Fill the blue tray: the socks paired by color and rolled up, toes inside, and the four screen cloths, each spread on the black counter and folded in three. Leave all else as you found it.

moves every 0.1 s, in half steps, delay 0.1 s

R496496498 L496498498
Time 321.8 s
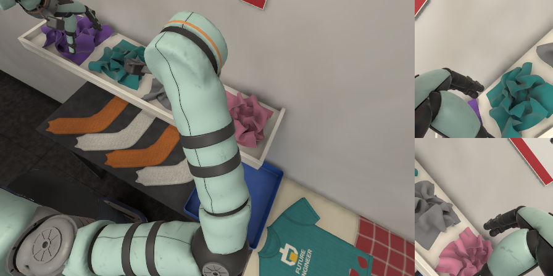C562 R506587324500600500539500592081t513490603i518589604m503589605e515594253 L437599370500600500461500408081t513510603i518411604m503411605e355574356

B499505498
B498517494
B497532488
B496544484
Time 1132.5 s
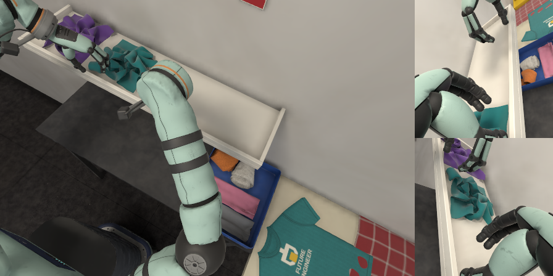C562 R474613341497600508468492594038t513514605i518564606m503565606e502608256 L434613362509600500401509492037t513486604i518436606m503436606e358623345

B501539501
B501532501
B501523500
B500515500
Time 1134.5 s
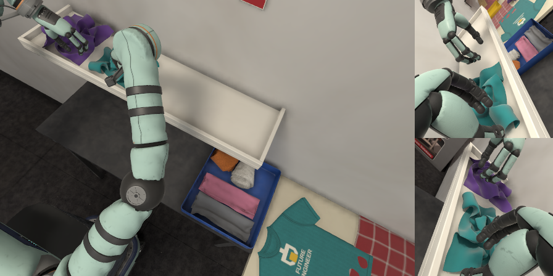C562 R458624364503600507434497575037t513514605i518564606m503564606e478618283 L420621382509599508403506525025t513479604i518442605m503441605e352627352

R499522511e487518524 L499512508504510502500t500502500i500499500
hold
R498496494500500500500
hold
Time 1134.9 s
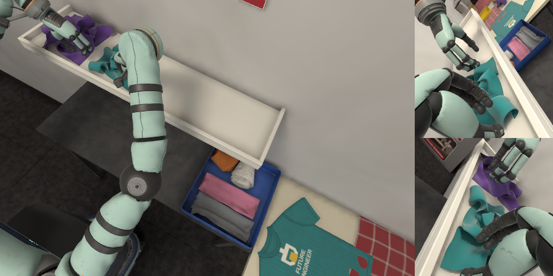C562 R458628367505600507430499572037t513514605i518564606m503564606e477620286 L420624385509599510405505531025t513479604i518441605m503441605e354627352

hold
hold
hold
R500498497
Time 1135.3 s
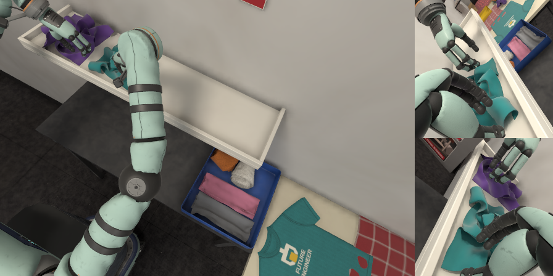C562 R458628367505600507430499572037t513514605i518564606m503564606e477620286 L420624384509599510405505531026t513480604i518441605m503441605e354627352

hold
R499498496
hold
hold
R499500496 L500498497497486500500
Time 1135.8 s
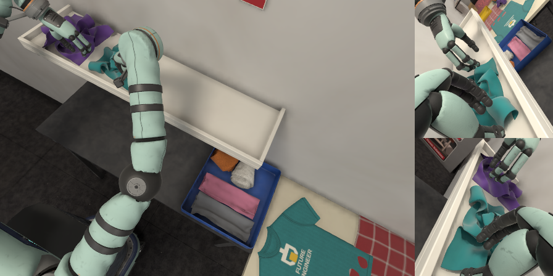C562 R459628367505600507430499572037t513514605i518564606m503564606e477620286 L420624384509599510405505531026t513480604i518441605m503441605e354627352

L503500497496472501500
R499500496 L502500496496466501500
R499500496 L503498495497466500500t500501500m500499500
R499502496 L505498496497466500500
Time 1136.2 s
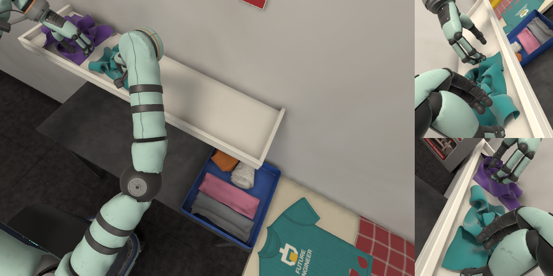C562 R459629367505600507430499572037t513514605i518564606m503564606e477620285 L421624384506599509401505511026t513480604i518441605m503441605e350629353

L505498496496466501500
R500500497 L502500496496466501500
R499500496 L502498496496466501500i500499500
R497500497 L505498496496466501500
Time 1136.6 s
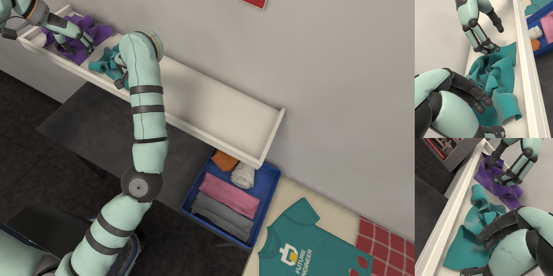C562 R459630367505600507430499572037t513514605i518564606m503564606e478621285 L421625384503600507401504487027t513481604i518441605m503440605e348628354

R499500496 L505498496496466501500
R499502496 L503500497497466503500
L503498497497466503500t500501500m500499500
R499500496 L505498496497466500500
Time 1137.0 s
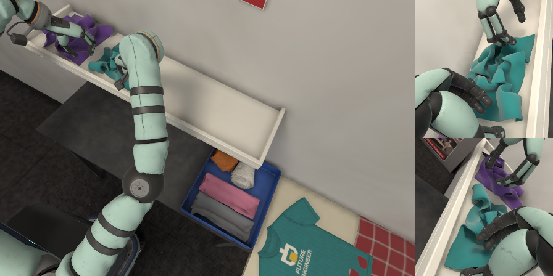C562 R459630367505600507430499572037t513514605i518564606m503564606e478621285 L423625384500600504409502459028t513481604i518440605m503440605e347626353

R499500496 L503500495497466500500
R499500496 L502498496496466501500
R499500496 L503498497496466501500t500501500i500499500
R499502496 L503498497496466501500
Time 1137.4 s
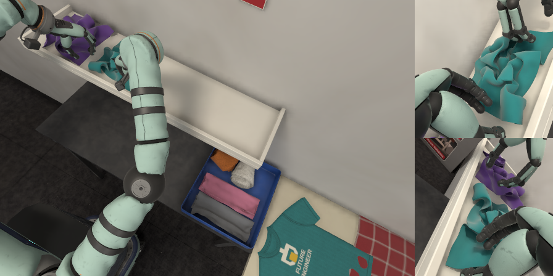C562 R459631367505600507430499572037t513514605i518564606m503564606e479622285 L423625384499600501421500439029t513481604i518440605m503439605e347623352

L503498497497468503500
R497500497 L503498497497466503500
R497502497 L503498495497466500500t500501500i500499500m500499500
L503498495497466500500
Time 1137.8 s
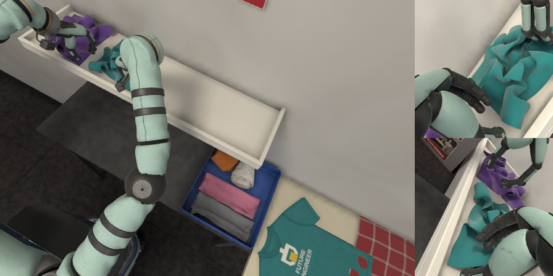C562 R459632367505600507430499572037t513514605i518564606m503564606e480622285 L425626384498600497442496418030t512482604i518439605m503439605e351619349

R499500496 L503500497497466503500
R499500496 L503498497497466503500
R500502497 L502498496496466501500
L502498496497466500500
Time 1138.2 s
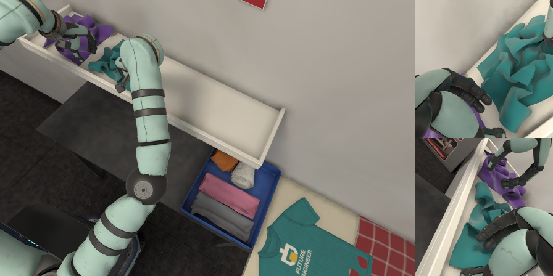C562 R459632367505600507430499572037t513514605i518564606m503564606e480623285 L426626384498600494465493406032t512483604i518438605m503438605e355615345

R497500497 L502500496498470501500
R496504495 L500508497497482503500
R497508497 L500514497
R499508498 L500518497497500500500
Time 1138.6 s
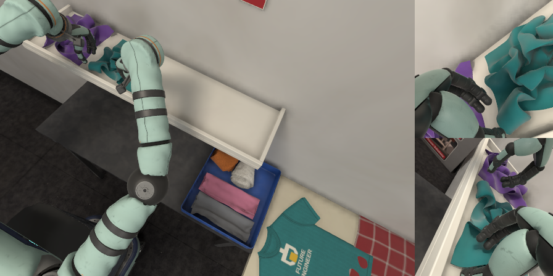C562 R459633367505600507430499572037t513514605i518564606m503564606e481623284 L426627383498600491483491402032t512483604i518438605m503438605e358614343

R497508497 L500516497
L497510497
hold
hold
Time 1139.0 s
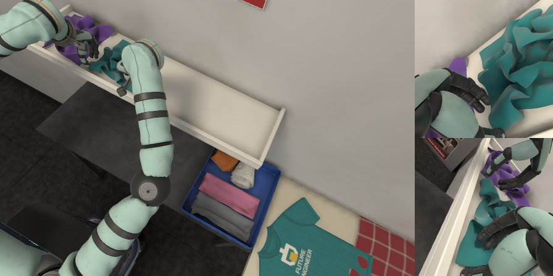C562 R459636367505600507430499572037t513514605i518564606m503564606e482624284 L427631383498599490483490402032t512483604i518438605m503438605e358616345

hold
hold
R496504495 L500508497
R496510493 L502518496
R498508494 L500516497
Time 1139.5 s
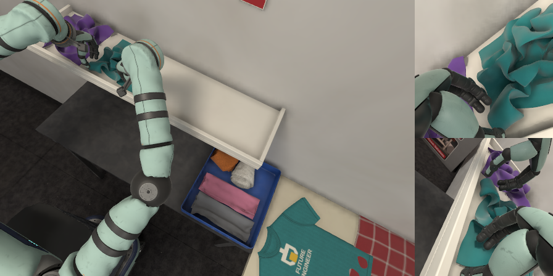C562 R458636366505600507430499572037t513514605i518564606m503564606e483625284 L427632383498599490483490402032t512483604i518438605m503438605e357616345

R497504497 L497510497
R497502497 L497508497
R497502497t500503500i500498500m500498500 L497506497t500499500i500502500m500501500
Rt500504499i500496499m500498499 Lt501497500
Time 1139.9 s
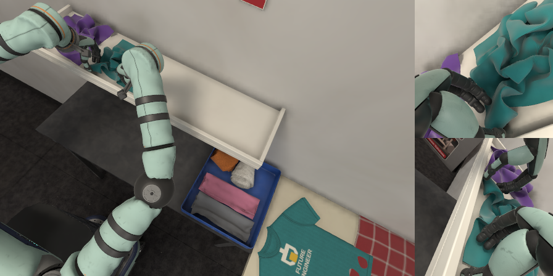C562 R458638366505600507430499572037t513514605i518564606m503564606e484626283 L427635383498599490483490402031t512483604i518438605m503438605e356617346

Rt500502500m500497500 Lt501492499i499504500m500503500
Rt500502500m500499500 L498498494t501487498i499507499m500504499
Rt500506499i500495499m500498499 L498498494503500500500t501485496i499509498m500506498
Rt500504500i500497500m500497500 Lt501487497i500509498m500506499
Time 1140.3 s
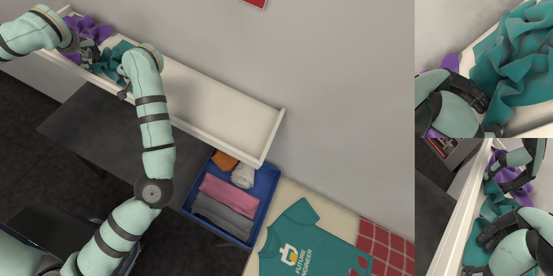C562 R458638366505600507430498572032t513517604i518561605m503561605e484626283 L427636383498599490483490402022t513476603i517442605m503441605e356618347

Ri500499500m500498500 Lm500505499
Rt500507499i500496500m500497500 L499498496t500495499i500504499m500504500
Rt501513496i500491498m500494498 L498498494t500496499i500504499m500503500
Rt501514496i500490498 Lt500495499i500505499m500503500
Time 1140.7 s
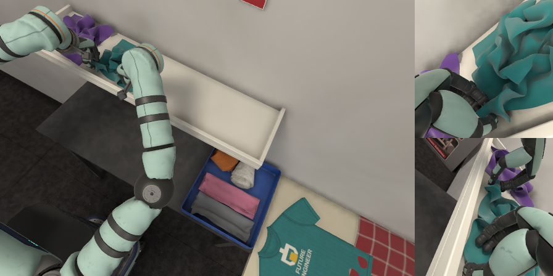C562 R458638366505600507430498572022t513523604i518557605m503558605e484626283 L427636382498600491483491402004t514465601i517450603m503448604e355618347

Rt501511497i500492498m500494499 L497498497502500499500
Ri500495499 L499498496t500494498i500505499m500503499
Rt500504499m500497500 L498498494t501493498i500506499m500503500
Rt500503500i500497500m500497500
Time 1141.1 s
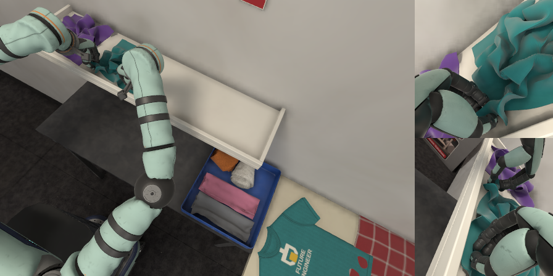C562 R458638366505600507430499572001t514536600i518548603m503552604e484626283 L427636382499600491483491402001t513464602i518451604m503450603e355618347

Rt499490504i500506503m500501502 L496496495503500500500i500507498m500503500
Rt499493505i500502503m500498502 Lt501492497m500503499
Rt499496503i500501502m500497501 L497498497i499508497m500504499
Rt499502501i500497501m500495500 L497498497
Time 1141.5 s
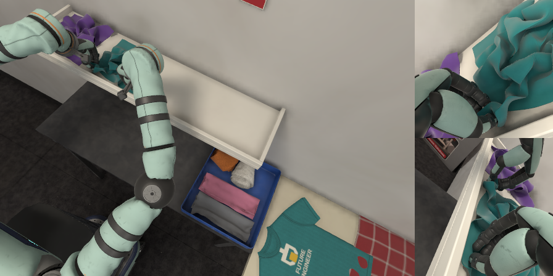C562 R458638366505600507430499572007t513531603i518549605m503551605e484626283 L427636382499600493483493402000t513464602i518451604m503452604e354617347

Rt500505500i500495500m500495500 L497498497t501492497
Ri500495500m500495500 Lt501491497
Rt500504500i500494499m500495500
Rt500505500i500494499m500494500
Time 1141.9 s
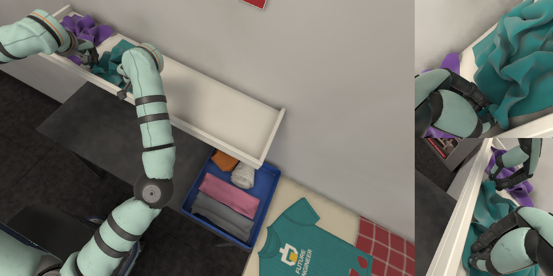C562 R458638366505600507430498572000t513534605i518545606m503545605e484626283 L427636381499600493483493402000t513464602i517452604m503453604e354617347

Rt500505500i500494499m500495500 Li500509497
Rt500506500m500495500 Lm501503499
Rt501506498i500497499m500498499
Rt501512496i499493497m501495497 Lt501490496
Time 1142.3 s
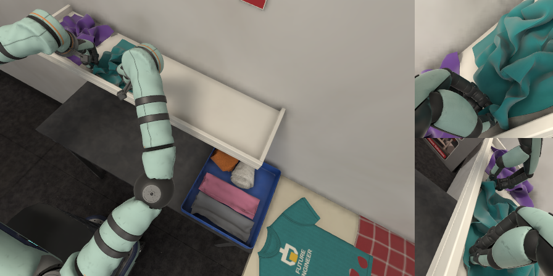C562 R458638366505600507430499572000t512535605i518541605m503540606e484626283 L427636381499600493483493402000t513464602i518452604m503453604e354617347

Rt503520493i498488495m501493496 L499498498502500499500
R500492497501504502500t503522492i498487494m501492496 L497490497503502500500
R502484496501508502500t503521492 L496482498504506499500
R500478494503508500500 L497478497504510499500m500503499
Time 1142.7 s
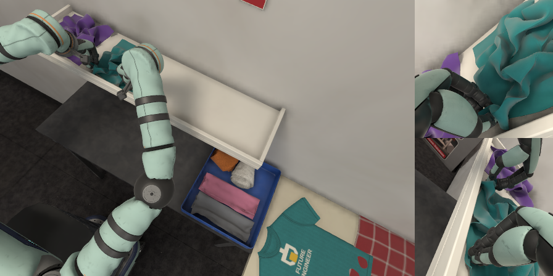C562 R458638366505600507431498573000t511538605i519539605m503539605e484626283 L427636381499600494482494402000t513464602i518452605m504453604e354617347

R499476493503508500500 L495476497504512499500
R503470487503514503500 L491470495507516496500
R506464485503520503500t502498500i500501501m501503500 L486466496510522497500
R507460484504522505500 L486464496510526497500
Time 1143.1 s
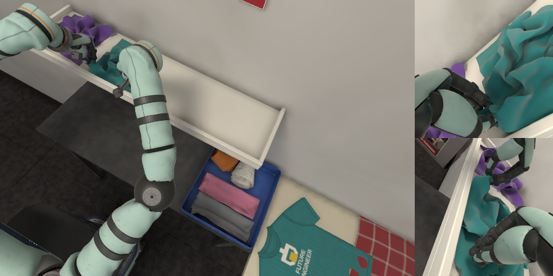C562 R459633365504600508437496578000t510539605i518540605m502539606e485623281 L426631382500600498473498404000t513464602i518452604m504453604e352617347

R504462483502520506500 L487466497510526497500
R504476489500514503500 L492478499506516498500
R500492494t502502499
Rt502503499i500499499m501499499 L499498498m500503499
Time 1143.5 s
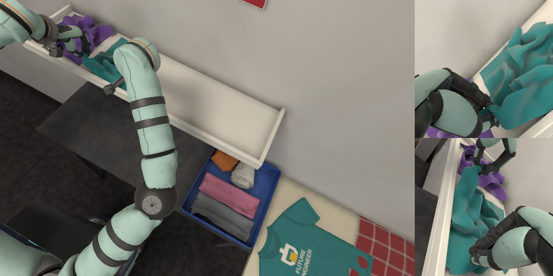C562 R461626362503600509449494586000t511536605i518542605m503542606e486619277 L424624382502600505457505410000t513464602i518452604m504453604e347617348

Rt502504499i500498499
Rt502506498i500497499
Rt502507498i499497499m500498499 Li499509497
R496496495t502505499i499499500m500499500 L496496495
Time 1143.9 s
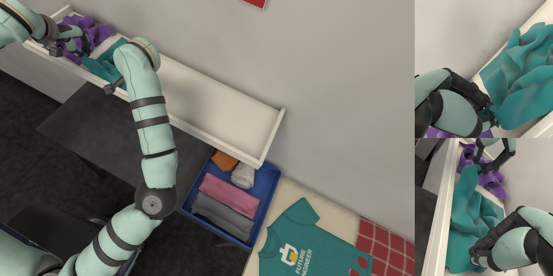C562 R461626362503600509449494586000t511536605i518540605m504542605e486619277 L424625382502600505457505410000t513464602i518452604m504454604e347617348

R496494495t502506498i499497499m500498499
Rt502505498i500498499m500499499 L497498497
Rm500499499 Lt501489496m500503499
Rt502506498i500497499
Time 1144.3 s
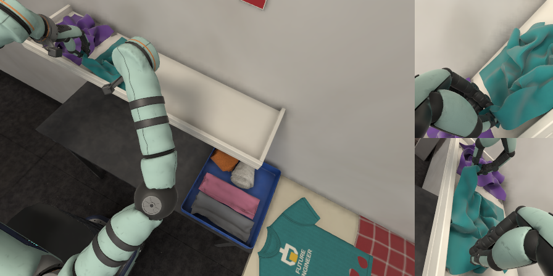C562 R461626362503600509449494586000t511536605i518541605m503541605e486619277 L424625381502600505457505410000t513464603i518452605m504454604e347617348

Rt502510497i499495498m500497499
R497498497 Li499510496m500504498
Rt502509497i499496498
Rt502504499i500499500m500499500
Rt503503499
hold
Rt502503499i500499500
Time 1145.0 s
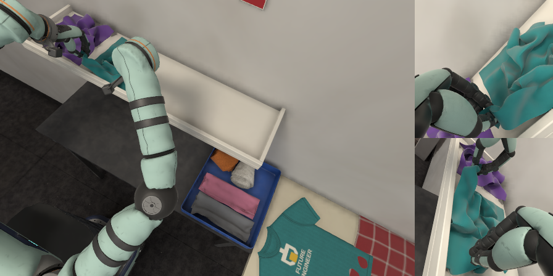C562 R461626362503600509449494586000t511536605i518541605m503542606e486619277 L424625381502600505457505410000t513464603i518452605m504454604e347617348

Rt502505499i500498499
Rt502506498i500497499m501499499
Rt502508497i499496498m501498498
hold
Rt502510496i499493497m500497498
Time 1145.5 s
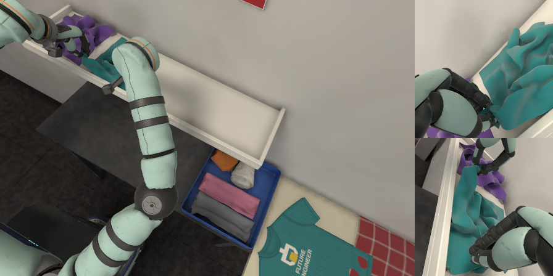C562 R461626362503600509449494586000t511537604i518542605m504542605e486619277 L424625381502600505457505410000t513464603i518452605m504454604e347617349

Rt503515494i499490496m500495498
Rt503516493i499489495m500494497
Rt503515494i498490496m500495497
Rt503511496i498493497m500496498
Ri498493497m501496498
Rt503508497i500494497m501496498
Rt503507497i500495498m501497498
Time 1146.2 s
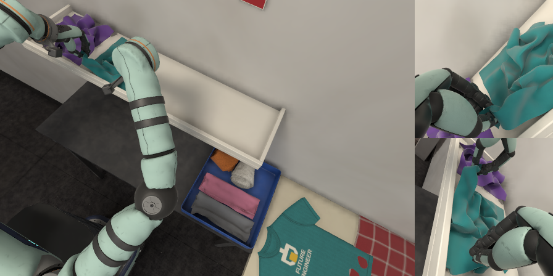C562 R461626362503600509449494586000t510539604i518541605m503542605e486619277 L424625381502600505457505410000t513464603i518452605m504454604e347617349

Rt503508497i499494498m500496498
Rt503510496i499493497
Rt503511496i498491497m501495498
Rt503508497i499494497m501496498
Rt503509497i499494498
hold
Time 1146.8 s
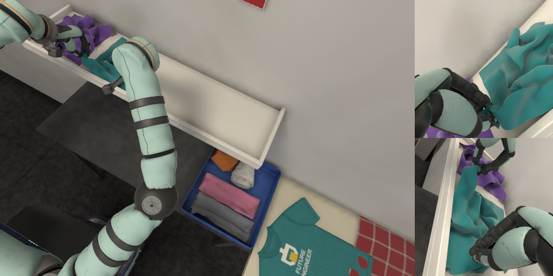C562 R461626362503600509449494586000t510539603i518541605m503543606e486619277 L424625381502600505457505410000t513464603i518452605m504454604e347617349

hold
Rt503504498i499496498m500497498
Rt502501500i499499499m500498499
R497498500500508500500t502500500i499499500m500499499
R498502504498520501500t502497500i500502500m500502499
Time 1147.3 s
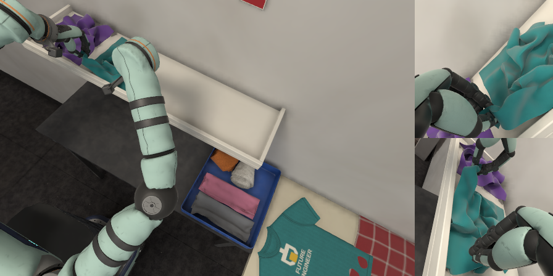C562 R461626362503600509449494586000t511539604i518541605m503542605e486619277 L424625381502600505457505410000t513464603i518452605m504454604e347617349

R498504504497530503500t502494500i500504500m500504499
R498504504497532503500t502489500i500507499m500508500
R498502507497532503500t502493501i500505500m500504501
R498502507497532503500t501491501i500509501m501508501
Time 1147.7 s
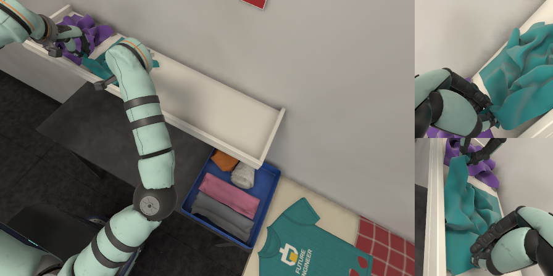C562 R461627363503600506467495594000t512534604i518545605m503546605e486618276 L424625381502600505457505410000t513464603i518452605m504454604e347617349

R498504507497534503500t500496500i500505500m501504500
R497504505497534503500t500492500i500509500m500508500
R498504504496532501500t500497500i500503500m500503500e481482505
R498502504496532501500t500492500i500508500m500507500
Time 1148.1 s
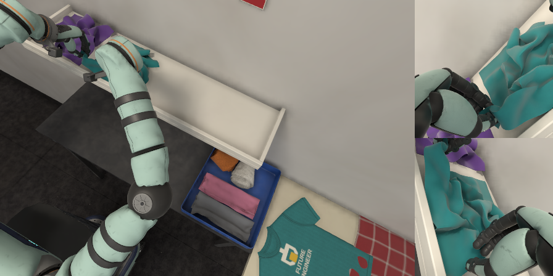C562 R460629365501600503493497600014t513526604i518553605m504553605e483615277 L424625382502600505457505410000t513464603i518452605m504454604e347617348

R498506504497526503500m500505500
R498516501
R500524500
R500524500
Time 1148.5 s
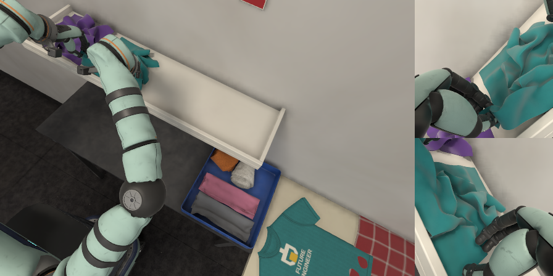C562 R460632366500600500510500599029t512519604i518560605m503560605e481613277 L423625382502600505457505410000t513464603i518452605m504454604e347617349

R500520500
R500514497
R497512497
R497510497
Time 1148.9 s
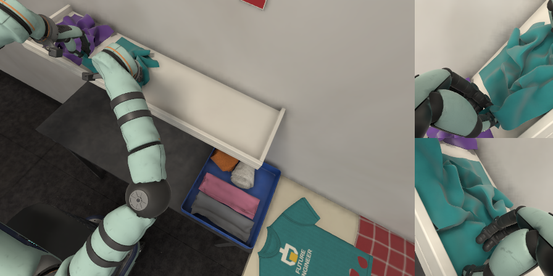C562 R461637367500600500510500600030t512518604i518561605m503560605e483615277 L424625382502600505457505410000t513464603i518452605m504454604e347617348

R497508497t500502500m500499500
R499502496t501506499i500497499m500498499
Rt500503500i500497500m500497500
R499500496t501506499i500497500m500498500
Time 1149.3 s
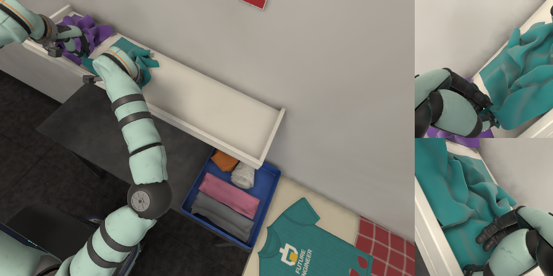C562 R460638367500600500510500600028t513520604i518560605m503560605e484615277 L423625381502600505457505410000t513464603i518452605m504454604e347617349

R498500494t501511497i500493499m500496499
Rt501518495i499489498m500494499
R500500494i499490497
R500498494m500495499
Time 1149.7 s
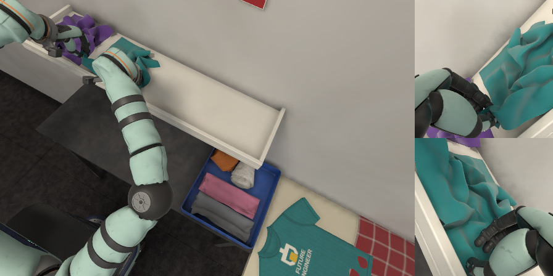C562 R460638366500600500510500600012t514530602i518553604m503556604e484615276 L424625381502600505457505410000t513464603i518452605m504454604e347617349

R498498494t501506498i500495498m500496499
R498498494i500495499
Rt501506498i500494499m500497500
R499498496m500497500
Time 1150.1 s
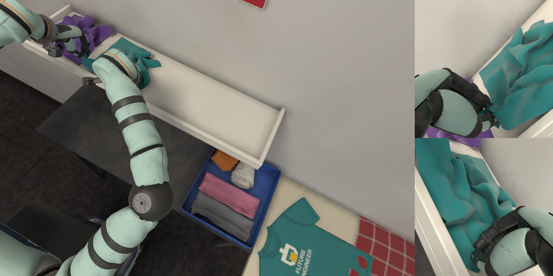C562 R460638366500600500510500600000t514537600i517549603m503551603e484615276 L424625381502600505457505410000t513464603i518452605m504454604e347617349

R499498496t501507498i500493498
R498498494i500492498m500497500
R498498494t501507498
Rt501508497i500491497m500497499
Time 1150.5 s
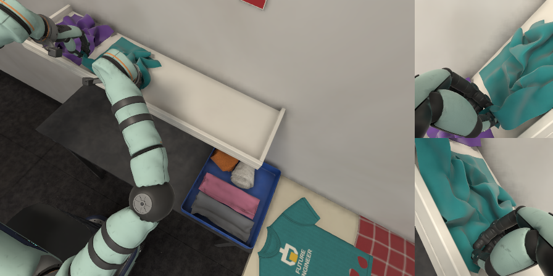C562 R460638365500600500510500600000t514538601i517549604m503548603e485615275 L424625382502600505457505410000t513464603i518452605m504454604e347617349

R499498496m500497499
R498498494t501509496i499490496m500497499
R498500494
hold
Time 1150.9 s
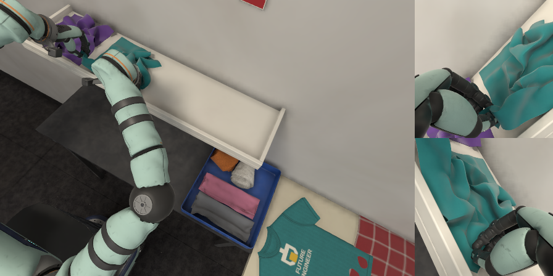C562 R460638364500600500510500600000t514538601i517549604m503547603e485615275 L424625382502600505457505410000t513464603i518452605m504454604e347617349

hold
hold
R500490497500502500500
R500480497502504499500
R499474496503504500500t501509497
